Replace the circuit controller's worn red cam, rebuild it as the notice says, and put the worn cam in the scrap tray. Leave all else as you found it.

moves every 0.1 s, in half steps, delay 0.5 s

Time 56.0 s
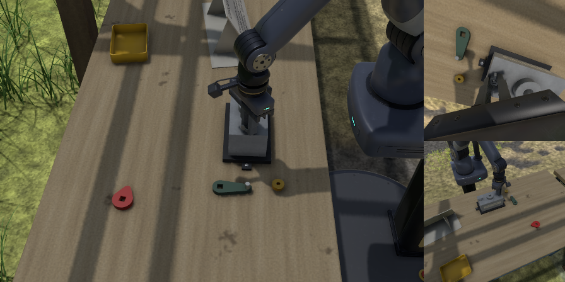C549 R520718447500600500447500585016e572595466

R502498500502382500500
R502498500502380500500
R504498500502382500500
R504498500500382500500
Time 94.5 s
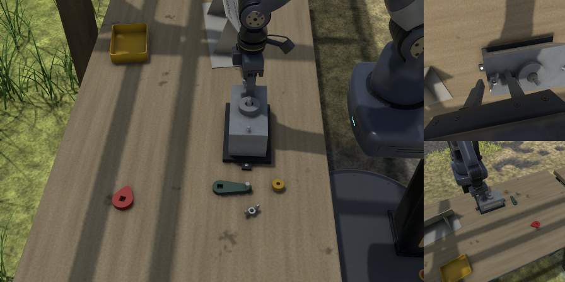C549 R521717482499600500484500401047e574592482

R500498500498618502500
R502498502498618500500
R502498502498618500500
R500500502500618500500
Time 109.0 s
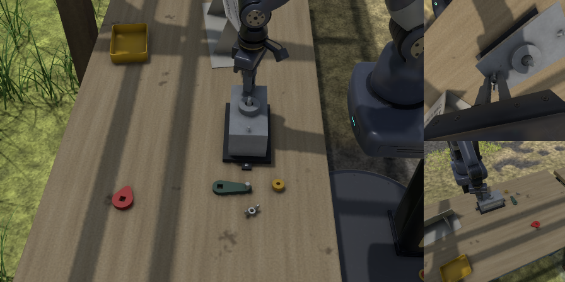C549 R521716483500600500465500406016e575592482

R502500502502388500500
R500500502502386500500
R500500502502384500500
R500500502502386500500
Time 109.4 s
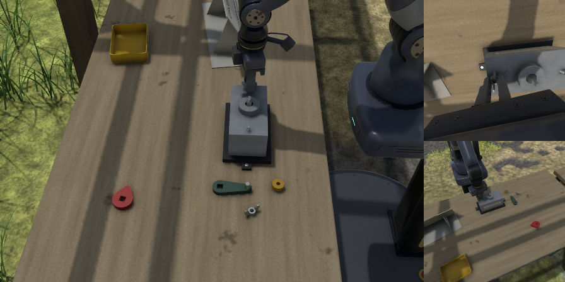C549 R521716483500600500533500406016e575592482

R500500502502388500500
R500500502502386500500
R500500502502388500500
R498498502502392500500
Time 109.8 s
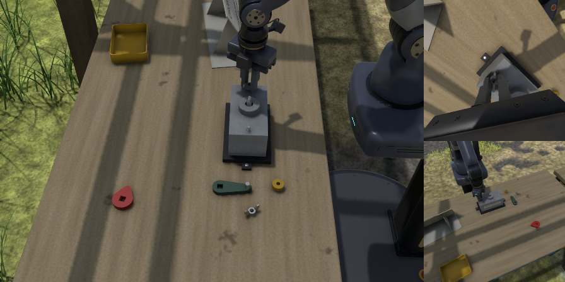C549 R522716482500600500593500463016e575592482

R500500502500410500500
R500498502500434502500
R500496502500466502500
R498494500
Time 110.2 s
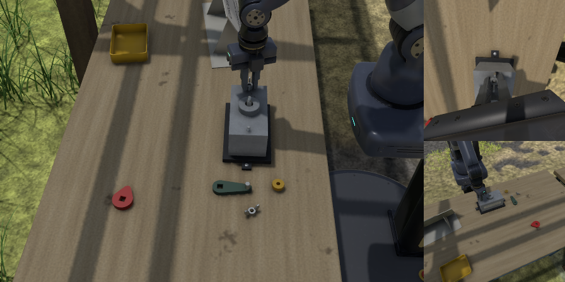C549 R522716482500600500589500546016e575592482

hold
R498496502500500500500
R500498502
hold
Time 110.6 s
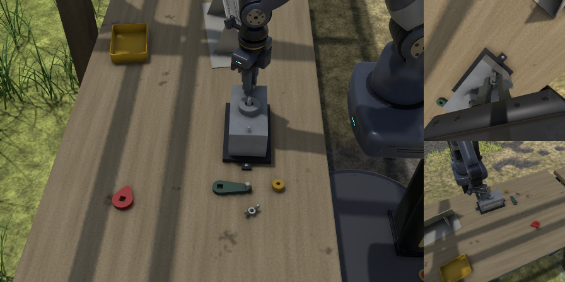C549 R522716483500600500555500583016e575592482

R500496502
R500484502
R500474502500504500500
R507476509500520500500
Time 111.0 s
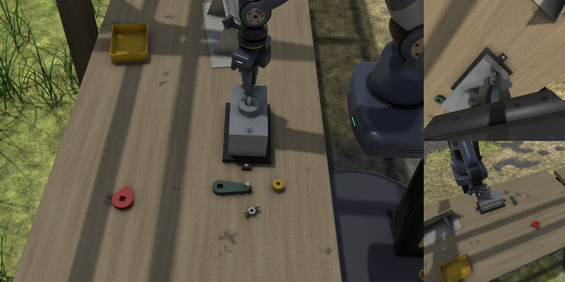C549 R522716483500600500555500583016e575592482

R516488516500540500500
R525504524500562500500
R529520531500580500500
R534532535500590500500
R536538536500594500500
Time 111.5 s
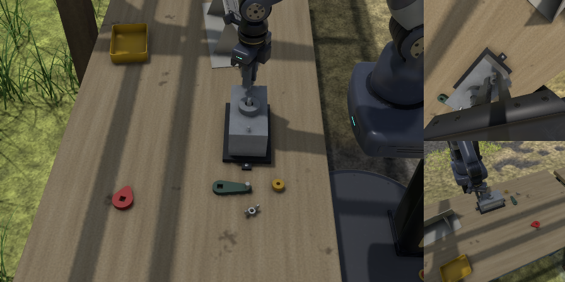C549 R522712483500600500560500580016e579590482

R536540538500598500500
R536540538500598502500
R536542536500598502500
R534542535500596500500
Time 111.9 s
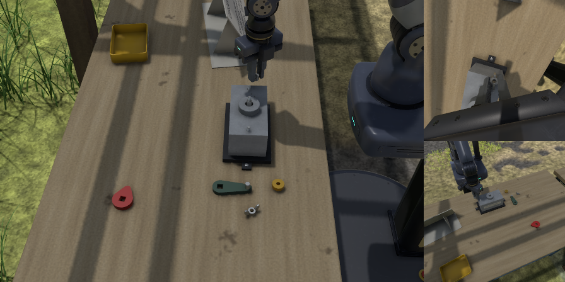C549 R528715489500600500594500535016e579590485

R532546535498592500500
R529548531500582500500
R522550522500560500500
R513552513500536500500
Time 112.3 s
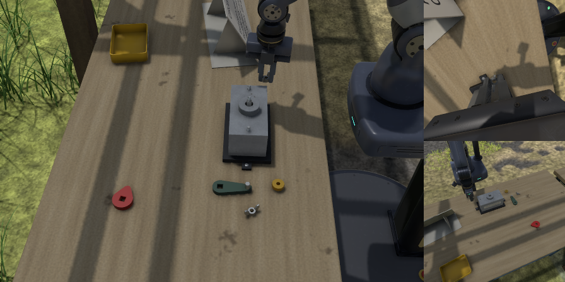C549 R536726498500600500589500454016e576592490

R507538507500516500500
R502522502
hold
R500506500500500500500
